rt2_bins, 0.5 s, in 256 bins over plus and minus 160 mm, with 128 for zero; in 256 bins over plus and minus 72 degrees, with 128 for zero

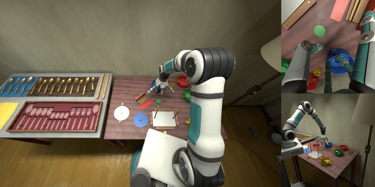R 554 218 93, 1 0 -100, 94 35 1, 51, tips 0 -33 147, 110 -36 131, 20 27 147, -19 27 147, -112 -36 130. Base. Camera 9 211 847, 51 17 -84, 32 -95 0

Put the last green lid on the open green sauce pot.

0 83 116 92 128 129 142 172 128 128 128 128 128 128 128 128 128 128 128 128 128 128 128 128 128 128
